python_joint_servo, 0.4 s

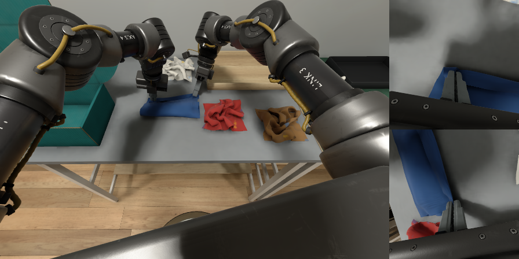R joints 97 4 -140 41 -50 70 73, 641 -151 23, -31 38 -87, 87 -26 -42, 2. L joints 101 -16 -132 49 -66 25 -35, 654 31 27, 16 16 -97, -21 -96 -19, 2. Torso joints 629. Base. Head -14 55. Camera 120 -17 514, 56 -14 -82, -24 -97 0
right.servo_j([1.691, 0.077, -2.444, 0.709, -0.865, 1.216, 1.268])
right.gripper.move(0.002)
left.servo_j([1.771, -0.278, -2.298, 0.856, -1.160, 0.430, -0.616])
left.gripper.move(0.002)
torso.move(0.629)
base.move(0.000, 0.000, 0.000)
head.move(-0.243, 0.961)

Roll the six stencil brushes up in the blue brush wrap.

right.servo_j([1.691, 0.079, -2.444, 0.711, -0.865, 1.214, 1.267])
right.gripper.move(0.018)
left.servo_j([1.771, -0.279, -2.299, 0.855, -1.160, 0.430, -0.616])
left.gripper.move(0.022)
